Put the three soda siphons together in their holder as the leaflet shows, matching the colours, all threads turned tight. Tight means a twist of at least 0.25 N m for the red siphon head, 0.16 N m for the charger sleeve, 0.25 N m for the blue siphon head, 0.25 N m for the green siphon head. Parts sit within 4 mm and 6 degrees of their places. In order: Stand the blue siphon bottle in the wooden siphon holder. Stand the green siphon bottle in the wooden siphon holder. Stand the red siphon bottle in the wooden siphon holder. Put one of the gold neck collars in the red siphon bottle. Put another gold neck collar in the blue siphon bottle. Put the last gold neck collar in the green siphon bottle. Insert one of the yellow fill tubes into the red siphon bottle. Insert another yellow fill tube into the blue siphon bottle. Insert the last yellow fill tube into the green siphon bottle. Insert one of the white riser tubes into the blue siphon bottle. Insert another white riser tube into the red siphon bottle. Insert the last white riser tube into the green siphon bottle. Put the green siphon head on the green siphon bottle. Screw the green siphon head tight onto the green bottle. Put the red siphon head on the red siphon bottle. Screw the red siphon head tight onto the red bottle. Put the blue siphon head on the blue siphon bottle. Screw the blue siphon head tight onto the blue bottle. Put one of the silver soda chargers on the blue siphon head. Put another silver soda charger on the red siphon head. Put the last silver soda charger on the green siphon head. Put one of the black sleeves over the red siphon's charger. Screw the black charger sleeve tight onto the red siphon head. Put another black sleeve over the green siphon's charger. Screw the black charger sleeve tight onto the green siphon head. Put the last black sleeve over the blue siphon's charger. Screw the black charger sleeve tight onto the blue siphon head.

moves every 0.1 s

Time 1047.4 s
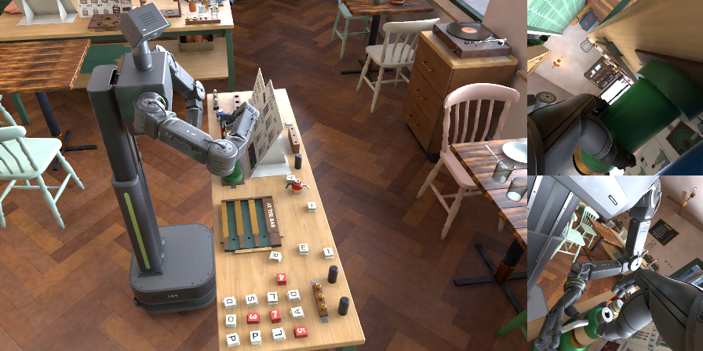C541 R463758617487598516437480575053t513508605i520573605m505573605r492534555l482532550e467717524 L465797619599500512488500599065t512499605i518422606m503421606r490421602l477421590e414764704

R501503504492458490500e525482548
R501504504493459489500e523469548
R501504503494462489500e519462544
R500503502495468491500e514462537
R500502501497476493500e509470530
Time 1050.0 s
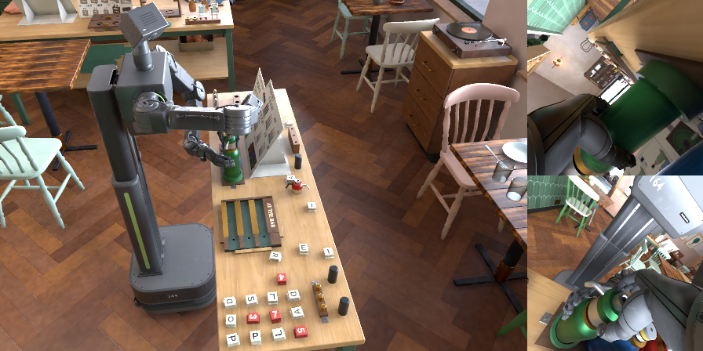C541 R464771619500600500400500509049t513509604i520571606m505570605r492534556l482533550e478701552 L465797619599500512488500599065t512499605i518422606m503421606r490421602l477421590e414764704

Rt500505500i500496500m500495500
Ri500496500m500495500
Rt500499500i500495500m500495500
Ri500495500m500501500
Rt501513499i500495499m500495499r500500499l500500499
Rt502528494i499490498m500489497r500500497l501500498
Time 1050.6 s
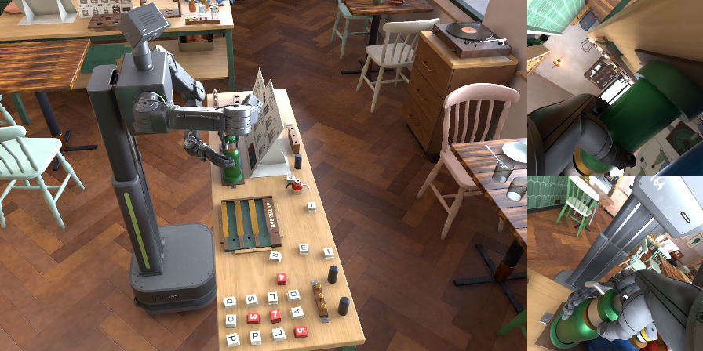C541 R464772619500600500400500509042t513511604i520566606m505565605r492534556l482533550e478701552 L465797619599500512488500599065t512499605i518422606m503421606r490421602l477421590e415764704

R499500500500502500500t503537488i499484496m500483494
R499500499500512500500t503535489l501500498
R498500499500525500500t503535488i498481496m499482494r500500498l501500498
R499499499500539500500r500500498e494494468
R499499499500550500500t505536488r500500498l500500498
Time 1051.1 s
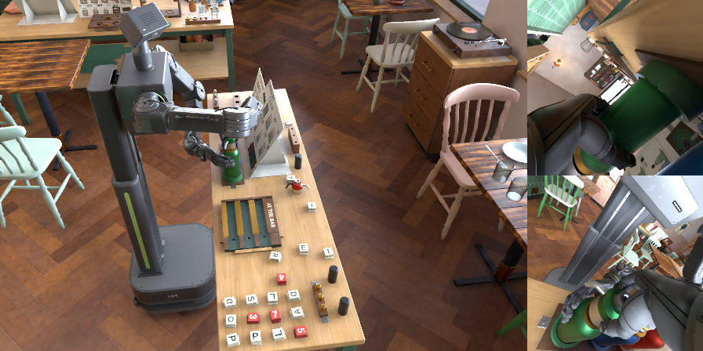C541 R464772619500600500405500530039t512513604i520565605m505564605r492534552l483533547e477701547 L465797619599500512488500599065t512499605i518422606m503421606r490421602l477421590e415764704

R499499500501556500500e490485463
R499499500501558500500r500500498l500500498
R499500500501559501500e490467478
R499500500501558500500e491458491
R498499500501550501500r500501498l500501499e492455504
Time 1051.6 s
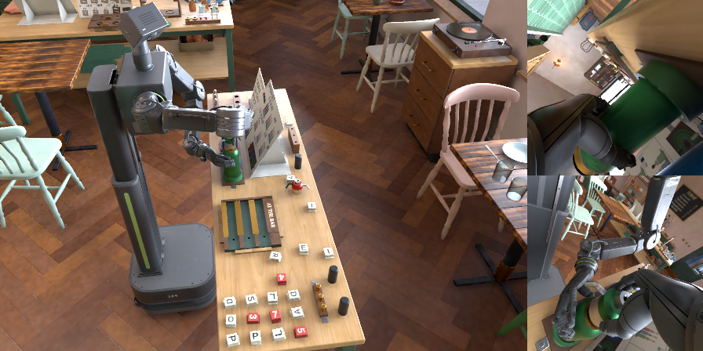C541 R464772619501600498453502588039t512513604i520565605m504564605r492534550l482533545e473690537 L465797619599500512488500599065t512499605i518422606m503421605r490421602l477421590e415763704

R497499500502541501500e494465507
R497499500502531501500
R498499501502520501500
Rt511536487r500501499l500501499
Rt514536487
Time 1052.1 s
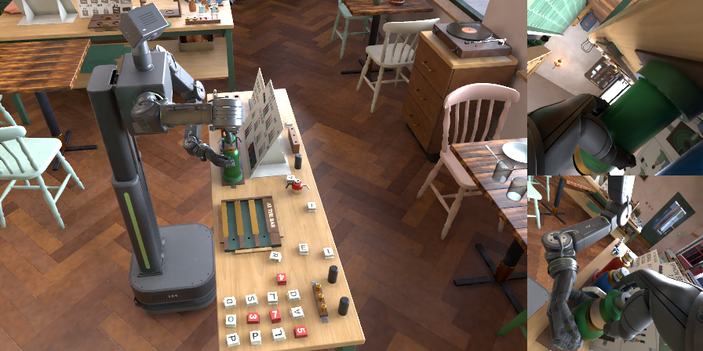C541 R464772619500600500491500600038t505513604i520564605m505564605r492535548l482534544e471684536 L465797619599500511489500599065t512499605i518422606m503421605r490421602l477421590e415764705

hold
Rt515537487i497484496r499501499
hold
R499499500500502500500t516537487
R499499500500507500500 Lt503468497i499516501r500505501
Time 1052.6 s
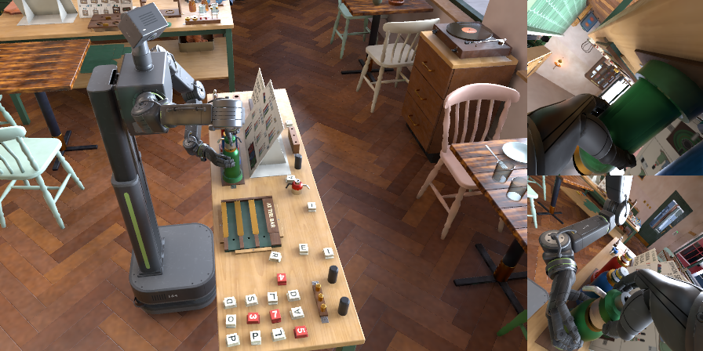C541 R464772619500600501493499600039t507513604i520564605m505564605r491536547l482535543e471684536 L465797619599500511489500599065t512499605i518422606m503421605r490421602l477421590e415764705

R499499500500512500500
R499499500500516500500t516538486
R500499500500516500500
R500499500500512500500
hold
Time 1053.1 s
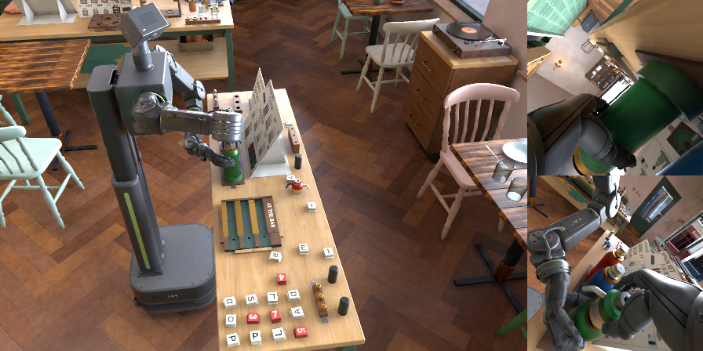C541 R464772619500600500508500600039t508513604i520564605m505564605r491536547l482535543e471693530 L465797619599500511489500599065t513499605i518422606m503421605r489421603l477421590e415763705

Rt518538486i497483496
hold
hold
Rt514535489i498485496m499484495 Lt502471498i499515500m501507500r500504500
Rt509516498i499493499m500493499 Lt501487500i500507500m500503500r500502500
Rt500499500i500501500m501500500 Lt500501500i500499500m500499500r500499500l500499500
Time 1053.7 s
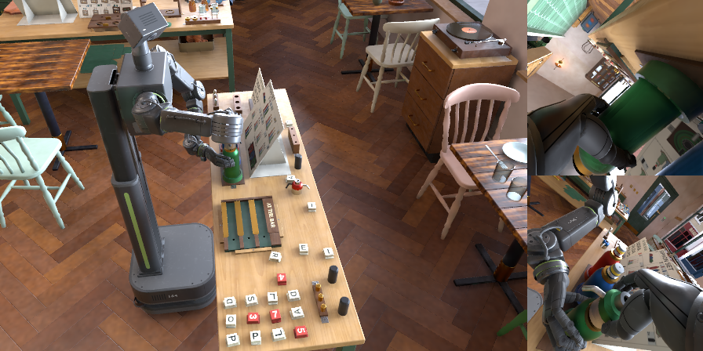C541 R464772619500600500510500599039t508512604i521564605m505564605r491536547l482535543e471693530 L465797619599500510490500599065t513499605i517422605m503421605r489421602l477421590e415763705

Rt500499500m500501500
Rt501499500i499502500m500502500 Lt500501500i500498500m500498500r500498500l500498499
Rt502499500i500502500m499502500 Lt500501500i500498500m500498500r500497500l500498499
Rt502497500i500504500m500504500 Lt500503500i500496500m500496500r500496500l500497498
Rt504492500i500509500m500509500r500499504l500500501 Lt500505500i500495500m500494500r500495500l500494497
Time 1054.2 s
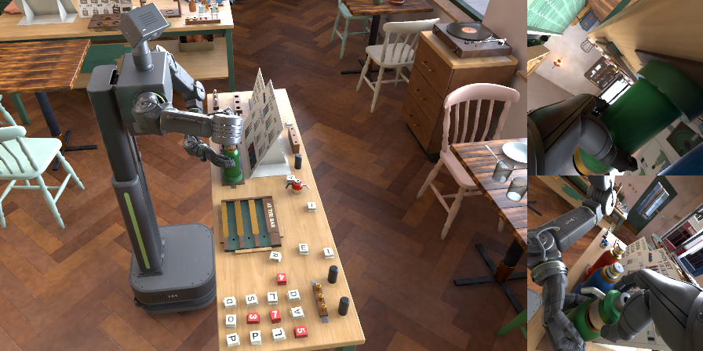C541 R464772619499600500511500599047t508508604i520567605m505568605r491536547l482535543e471694530 L465797619599500512488500599073t512503605i517417605m503418605r489417603l476420590e415764704

Rt505492500r500499503l500498504 Ll500493497
Rt503496500i500504500m500504500r500498506l500499503 Ll500493496
Rt502500500r500500503l501498503 Lt500501500r500499500l500497499
R499494500t501502500r500501503l501499503 L491499499
R499485500r500500502 L480499498l500502501
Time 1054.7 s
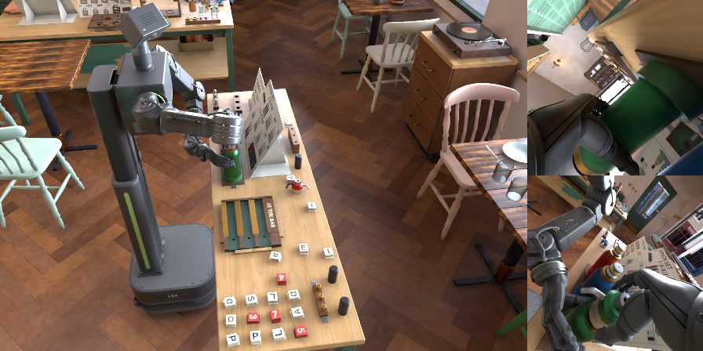C541 R464771619499600500512500599059t512503604i520574605m505575605r491535553l482533548e471694530 L465797619599500512488500599080t512508604i518414605m503413605r489413603l476413586e414764704

R499474500 L468499496
R499464500l500500501 L460499495
R499459500r500500501 L459500495
R499457500l500500501 L463500496e486506497
R498462500 L467500496
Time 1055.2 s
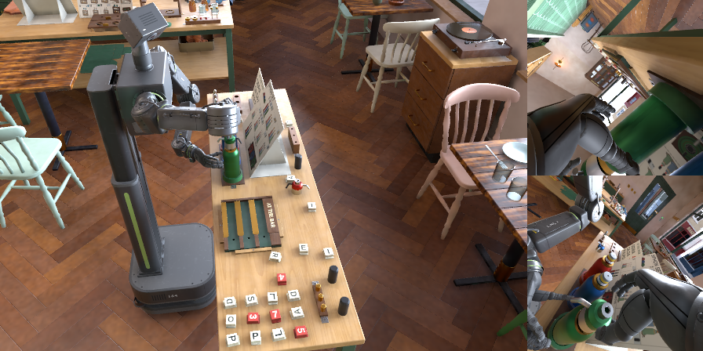C541 R464758619500600500512500599058t513504604i520574605m505575605r491534555l482532550e468683528 L451797617599500512488500599080t512508604i518414605m503413605r489413603l477417588e408767704

R499469500r500499501 L470499496
R499479500 L472499496e478506498
L474500497e476506499
L481500498
L488500499
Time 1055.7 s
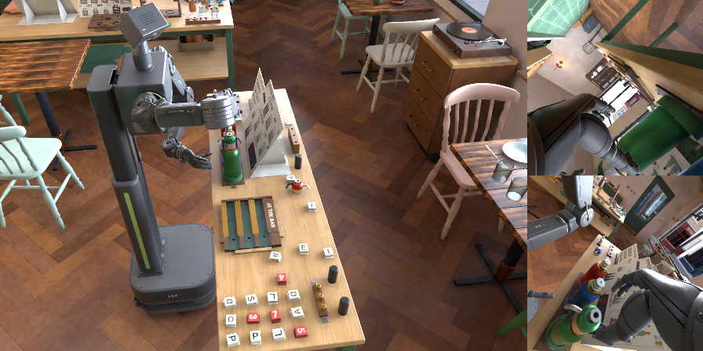C541 R464750619500600500512500599058t513504604i520574605m505575605r491533556l482532550e465677527 L440797616599500512488500599080t512508604i518414605m503413605r489413603l477417588e401769703

hold
hold
hold
hold
hold
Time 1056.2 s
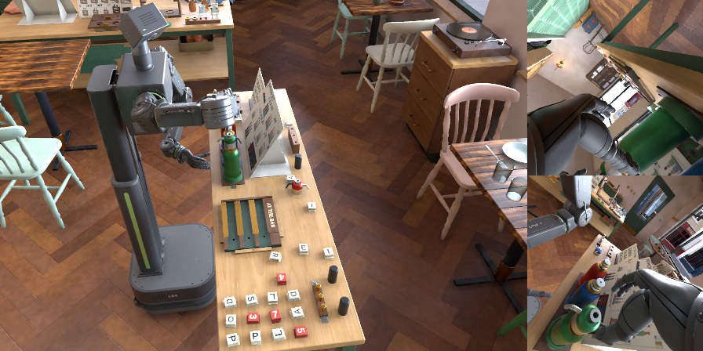C541 R464750619499600500512500599058t513504604i520574605m505575605r491533556l482532550e465677527 L439797616599500512488500599080t512508604i518414605m503413605r489413603l477417588e400769703

B500497500
B500491500
B500484500
B499476500
B499467499
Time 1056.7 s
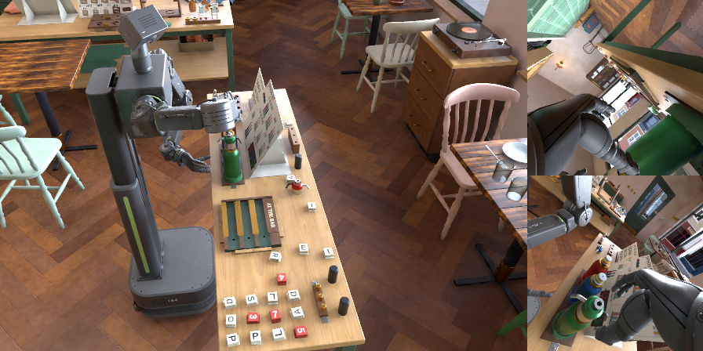C541 R465750611499600500512500599058t513504604i520574605m505575605r491533556l482532550e466677521 L440797608599500512488500599080t512508604i518414605m503413605r489413603l477417588e400769696

B499460499
B499454499
B499449500
B499444500
B498440499
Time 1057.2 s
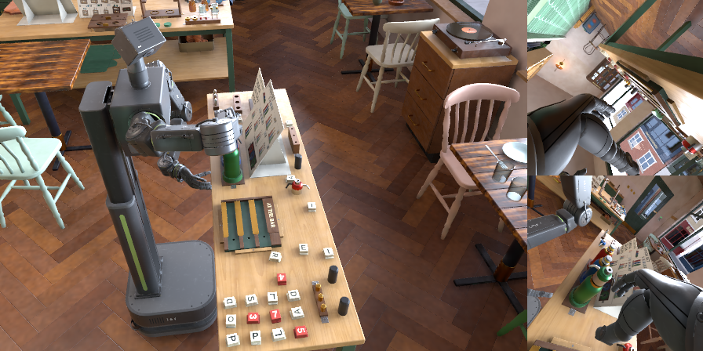C541 R468750583499600500512500599058t513504604i520574605m505575605r491533556l482532550e468677495 L443797580599500512488500599080t512508604i518414605m503413605r489413603l477417588e403769671

B498437499
B499435499
B499434499
B498434499
B498435499
